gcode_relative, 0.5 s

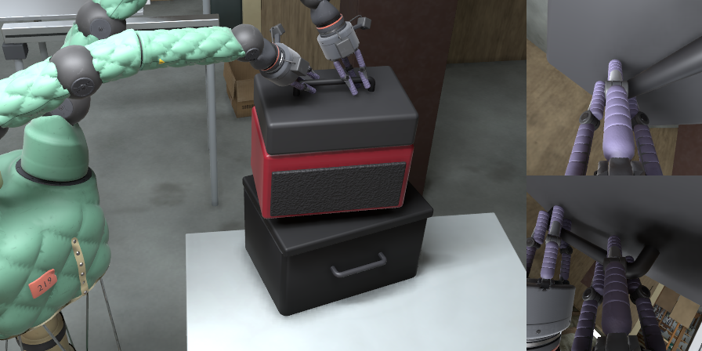R 386 621 1337, 16 73 -66, -30 -60 -74, 24. L 473 695 1330, 44 16 -88, -82 -33 -47, 24. Camera 1192 -529 2167, -50 61 -62, 77 63 0

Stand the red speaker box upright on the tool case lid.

T1 G91 G1 X-1.9 Y2.2 Z-4.6 A0.0 B0.0 C0.0 S0.0
T2 G91 G1 X-2.7 Y2.0 Z-4.0 A0.0 B0.0 C0.0 S0.0
